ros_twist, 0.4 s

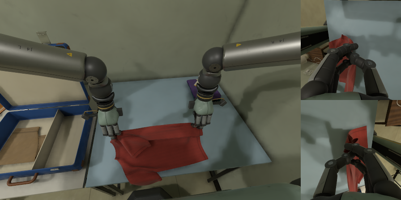R 410 -264 907, -25 -1 -97, -97 0 25, 0, tips 0 3 140, 23 -6 141, 0 12 149, -23 -3 143. L 409 117 907, -24 1 -97, 97 0 -24, 0, tips 0 -4 140, 23 8 141, 0 -13 150, -23 7 142. Base. Head -7 49. Camera 133 -10 1426, 65 -8 -75, -12 -99 0

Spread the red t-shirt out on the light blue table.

right_twist: {linear: {x: -0.019, y: 0.011, z: 0.001}, angular: {x: 0.00, y: 0.00, z: 0.00}}
right_gripper: {position: 0.000}
right_thumb: {thumb_x: 0.000, thumb_y: 0.000, thumb_z: 0.000}
right_index: {index_x: 0.000, index_y: 0.000, index_z: 0.000}
right_middle: {middle_x: 0.000, middle_y: 0.000, middle_z: 0.000}
right_ring: {ring_x: 0.000, ring_y: 0.000, ring_z: 0.000}
left_twist: {linear: {x: -0.018, y: 0.009, z: 0.002}, angular: {x: 0.00, y: 0.00, z: 0.00}}
left_gripper: {position: 0.000}
left_thumb: {thumb_x: 0.000, thumb_y: 0.000, thumb_z: 0.000}
left_index: {index_x: 0.000, index_y: 0.000, index_z: 0.000}
left_middle: {middle_x: 0.000, middle_y: 0.000, middle_z: 0.000}
left_ring: {ring_x: 0.000, ring_y: 0.000, ring_z: 0.000}
cmd_vel: {linear: {x: 0.019, y: -0.013}, angular: {z: 0.000}}
head: {pan: 0.00, tilt: 0.00}
